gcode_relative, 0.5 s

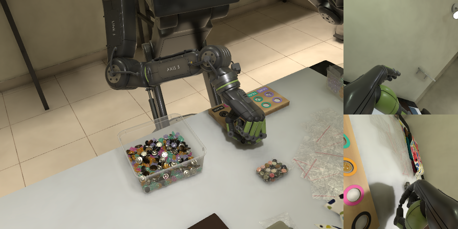R 524 -35 17, 33 -29 -90, 74 67 5, 1, tips 18 34 106, 18 57 108, 7 44 67, -10 41 60, -21 41 54. L 544 133 390, 38 -92 -11, -91 -35 -22, 96, tips 15 12 123, 21 -106 124, 4 -106 125, -13 -107 122, -28 -104 102. Camera 1066 -311 602, -77 15 -62, 26 96 -9

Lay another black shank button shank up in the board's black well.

T1 G91 G1 X-4.3 Y2.0 Z8.2 A16.2 B17.0 C-10.7 S0.0
